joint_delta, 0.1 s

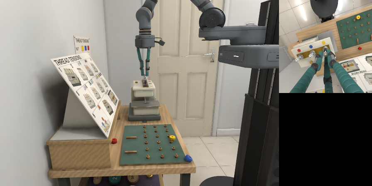R joints 11 10 29 121 -9 35 -54, 510 -144 255, 0 0 -100, -42 91 0, 17. Torso joints 862. Base. Camera 561 832 413, -2 -96 -26, -100 2 -2

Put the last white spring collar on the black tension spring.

R498502510502504486508493
